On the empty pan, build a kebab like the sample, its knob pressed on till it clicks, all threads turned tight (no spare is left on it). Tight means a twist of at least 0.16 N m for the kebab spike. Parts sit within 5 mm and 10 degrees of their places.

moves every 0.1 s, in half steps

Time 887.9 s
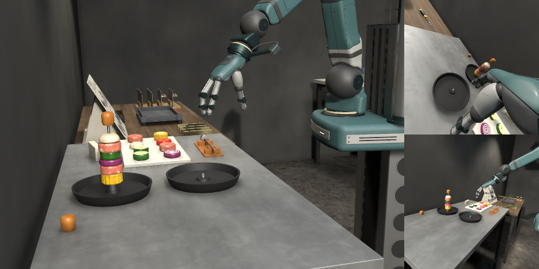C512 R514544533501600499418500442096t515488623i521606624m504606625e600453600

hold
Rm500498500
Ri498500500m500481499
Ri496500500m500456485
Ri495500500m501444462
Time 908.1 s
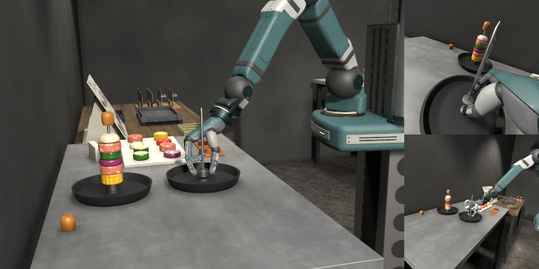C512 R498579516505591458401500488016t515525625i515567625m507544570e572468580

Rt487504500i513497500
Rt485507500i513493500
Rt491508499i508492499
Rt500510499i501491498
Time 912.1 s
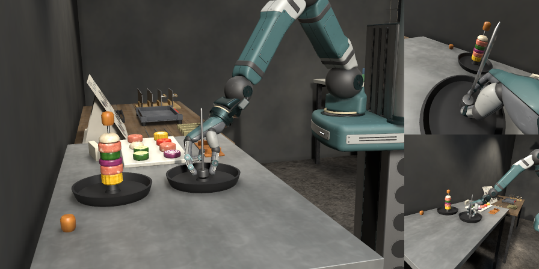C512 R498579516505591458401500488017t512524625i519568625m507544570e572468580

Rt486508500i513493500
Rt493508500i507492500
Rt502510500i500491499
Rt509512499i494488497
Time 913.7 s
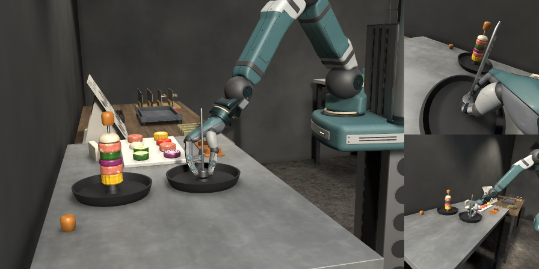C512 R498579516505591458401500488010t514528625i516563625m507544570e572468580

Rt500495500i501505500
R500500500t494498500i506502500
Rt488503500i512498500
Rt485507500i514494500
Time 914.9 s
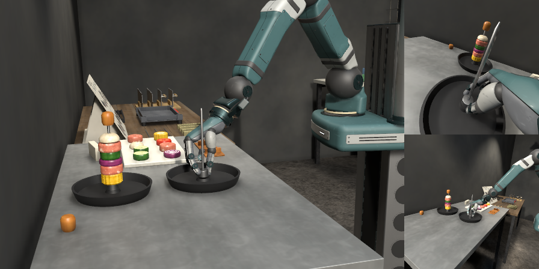C512 R498579516505591458401500488005t503532625i527559626m507544570e572468580

Rt512508498i494492496
Rt513509497i494491496
Rt512510497i494490496
Rt511511497
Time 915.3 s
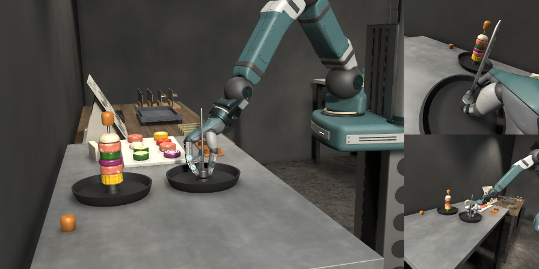C512 R498579516505591458401500488008t508530625i521562625m507544570e572468580

Rt509512497i497490497
Rt504499500i498502500
Rt503496499i499505500
Rt501496500i500506500
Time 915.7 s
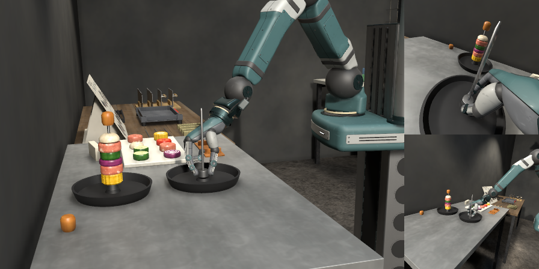C512 R498579516505591458401500488013t514527625i515564625m507544570e572468580

Rt496497500i504503500
Rt490501500i510500500
Rt486505500i514495500
Rt487507500i512493500
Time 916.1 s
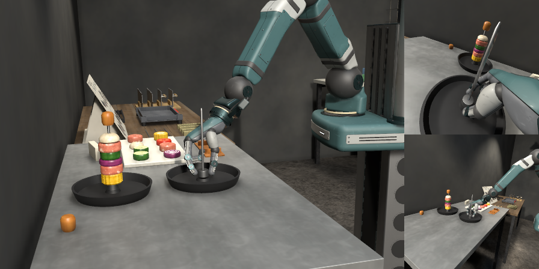C512 R498579516505591458401500488014t506526625i525566625m507544570e572468580

Rt494509500i505492500
Rt503511499i498490498
Rt509513499i493488497
Rt511508499
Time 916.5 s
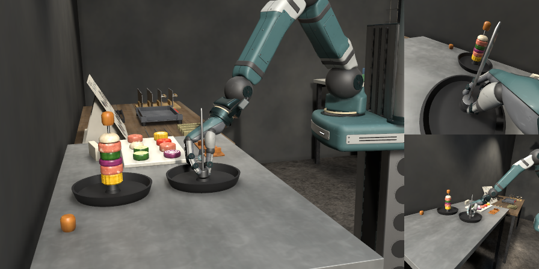C512 R498579516505591458401500488002t501534625i529558625m507544570e572468580

hold
Rt511507499i495491497
Rt511507498i494491496
Rt512508498i494492496
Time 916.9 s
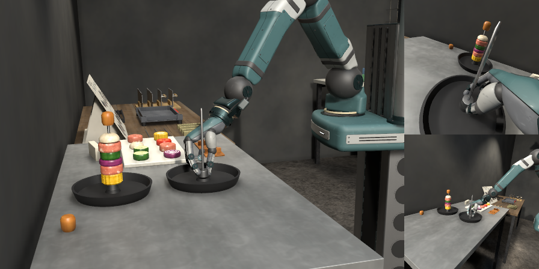C512 R498579516505591458401500488005t504532625i526560626m507544570e572468580

Rt512509498i494491496
Rt512510497i494491496
Rt511511497
Rt510512497i496490497
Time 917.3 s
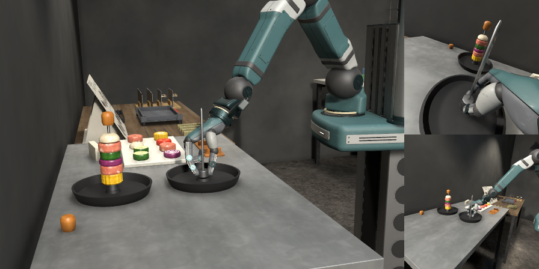C512 R498579516505591458401500488009t511529625i519562625m507544570e572468580

Rt505500500i497501500
Rt503497500i498504500
Rt502495500i499505500
Rt499497500i502504500
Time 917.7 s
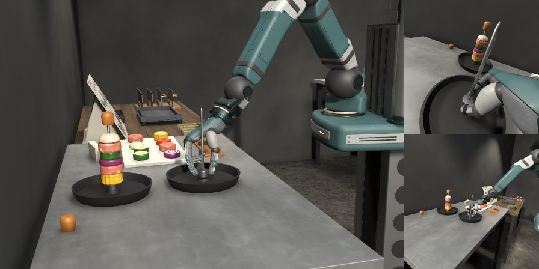C512 R498579516505591458401500488014t515526625i516566625m507544570e572468580

Rt492499500i507501500
Rt487504500i513497500
Rt485507500i513493500
Rt491508499i508493499
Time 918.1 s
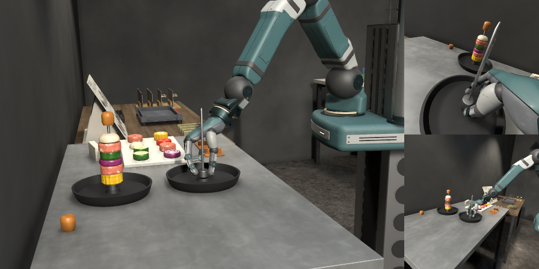C512 R498579516505591458401500488012t503527625i528565626m507544570e572468580

Rt500510499i501491499
Rt507512499i495489498
Rt510512499i494488497
Rt510507500i494491498
